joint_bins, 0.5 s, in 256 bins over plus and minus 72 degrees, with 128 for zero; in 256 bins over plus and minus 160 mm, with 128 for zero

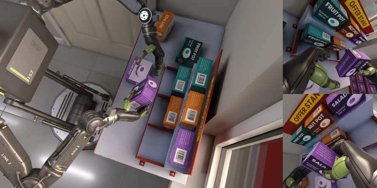R joints 52 38 -65 115 36 -48 132, 498 23 187, 11 94 -31, 86 -25 -45, 50, tips 15 15 125, 21 80 125, 4 80 125, -12 80 121, -28 82 109. L joints 37 61 -47 97 120 -42 42, 486 170 167, -18 -96 -21, -89 7 44, 81, tips 14 1 125, 21 -95 125, 4 -94 125, -13 -95 121, -28 -96 106. Torso joints 431. Base. Camera 634 -223 1030, -15 30 -94, 95 31 -6

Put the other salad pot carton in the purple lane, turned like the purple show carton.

160 134 109 117 151 108 73 94 128 128 128 128 128 128 128 128 128 128 129 128 128 128 128 145 140 113 153 66 119 149 250 128 132 128 128 123 128 128 123 128 128 123 128 128 125 127 128 128 128 128
